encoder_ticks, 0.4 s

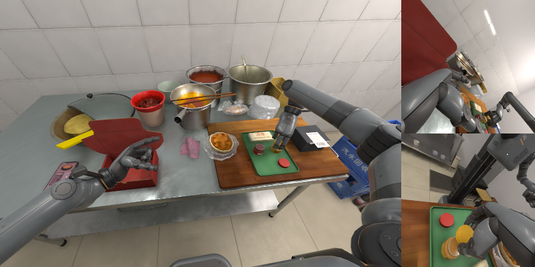R joints 54 65 -54 63 112 -107 -129, 521 -430 107, 0 1 -100, -74 67 0, 39, tips 17 17 124, 26 73 125, 6 73 125, -14 42 56. L joints -12 68 -13 138 124 -9 29, 441 94 232, 1 -100 0, -99 -1 12, 71, tips 17 13 122, 29 -105 123, 6 -44 75, -13 -40 67. Torso joints 672. Base. Head -8 46. Camera 130 -12 628, 69 -10 -72, -14 -99 0
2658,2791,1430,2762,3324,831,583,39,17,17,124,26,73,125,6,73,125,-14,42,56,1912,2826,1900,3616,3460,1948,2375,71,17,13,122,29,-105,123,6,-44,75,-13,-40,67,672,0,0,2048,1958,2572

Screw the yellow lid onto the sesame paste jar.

2692,2745,1423,2653,3287,807,534,24,19,40,119,25,62,123,6,62,122,-13,42,56,1911,2825,1901,3616,3460,1947,2375,71,17,13,122,29,-105,123,6,-43,75,-13,-40,67,672,0,0,2048,1958,2571
